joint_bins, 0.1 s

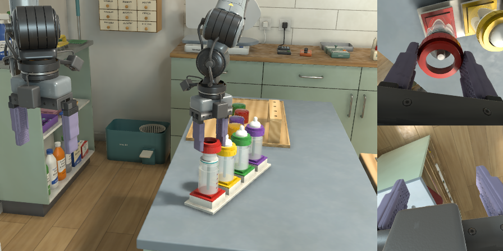R joints 1 1 30 114 0 -116 40, 369 -436 282, 0 0 -100, -94 -35 0, 94. L joints 67 1 -103 66 -69 -15 137, 446 -25 173, 0 0 -100, 31 95 0, 57. Torso joints 718. Base. Camera 1056 -884 605, -58 74 -35, 78 63 2

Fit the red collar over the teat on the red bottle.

128 128 128 128 128 128 128 255 126 127 127 123 131 128 125 125 128 128 128 128
